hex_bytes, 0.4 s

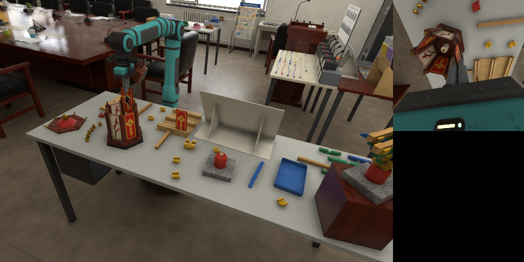R -315 484 1057, 1 100 0, 25 0 97, 3. Camera 1518, 4 56 83, 100 -7 0

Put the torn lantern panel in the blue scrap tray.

7F07FD4BE800800800FF7
